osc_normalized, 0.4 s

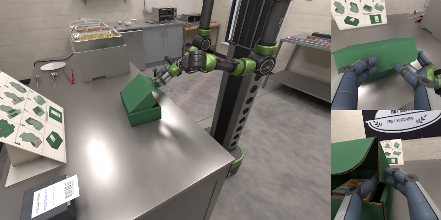R 604 -110 95, 98 16 9, 16 -99 1, 0, tips 0 -11 143, 12 3 146, -12 4 142. L 539 14 162, 75 -33 -57, -41 -91 0, 34, tips 0 26 145, 12 -25 147, -12 -25 147. Base. Camera 817 718 537, -34 -73 -60, -90 43 -1

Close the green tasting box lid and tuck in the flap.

[-0.275, 0.011, 0.020, 0.009, -0.005, -0.001, 0.93, 0.000, -0.108, 0.039, 0.000, 0.144, 0.066, 0.000, 0.054, 0.015, 0.000, 0.000, 0.000, 0.000, 0.000, 0.000, 0.44, 0.000, 0.000, 0.000, 0.000, 0.000, 0.000, 0.000, 0.000, 0.000, 0.000, 0.000, 0.000]
